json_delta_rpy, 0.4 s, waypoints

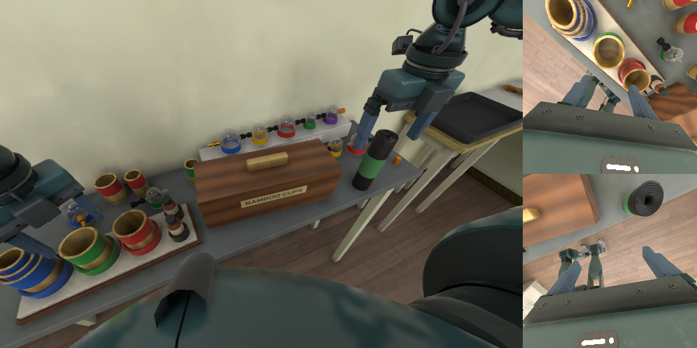R 348 -339 252, 0 0 -100, -2 -100 0, 110. L 352 249 167, 0 0 -100, 67 -74 0, 69. Base. Camera 106 -21 493, 65 -18 -74, -26 -96 0

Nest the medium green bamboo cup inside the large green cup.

{"right": {"position": {"x": -0.1, "y": 0.2, "z": 0.0}, "rotation": {"roll": -0.1, "pitch": 0.0, "yaw": 0.1}}, "left": {"position": {"x": -0.3, "y": 0.2, "z": 0.0}}, "base": {"forward": 3.0, "left": -23.5, "turn_left": 0.0}}
